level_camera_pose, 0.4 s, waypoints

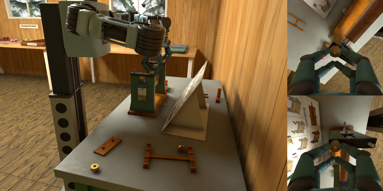R 47 239 986, 0 100 0, -95 0 30, 21, tips 18 -18 130, 19 19 131, -19 6 127, -19 -6 127. L 120 241 1273, 0 100 0, -95 0 -32, 20, tips 19 18 130, 19 -18 131, -19 -6 127, -19 4 126. Base. Camera 481, 0 36 93, 100 -1 0
R512560496500600500405500530021t500500500i500500500m500500500r500500500 L530560568500600500405500468020t500500500i500500500m500500500r500500500 B500500500

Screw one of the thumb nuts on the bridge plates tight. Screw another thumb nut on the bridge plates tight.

R513560496500600499417500555005t500512496i500479491m500492496r500508496 L531560569500600500400500504005t499477490i501536479m500520487r500480487
